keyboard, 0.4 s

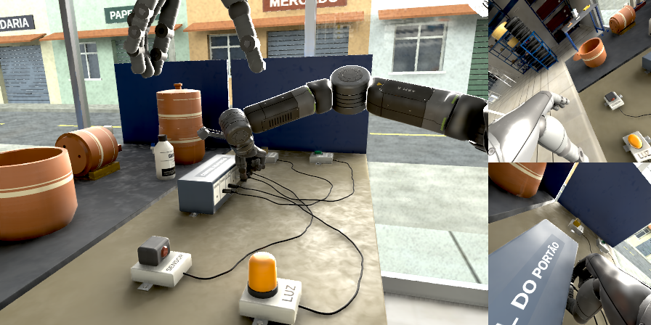R 1 324 984, 4 99 11, 33 -11 94, 0, tips 17 36 105, 19 56 108, 7 45 63, -10 43 56, -22 42 51. L -45 -6 388, 0 100 0, 98 0 -22, 96, tips 15 12 123, 21 -106 124, 4 -106 125, -13 -107 122, -28 -104 102. Base. Camera 351, -1 26 96, 100 3 0

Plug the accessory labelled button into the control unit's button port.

R> a11 e2 B 0 0 -0.1
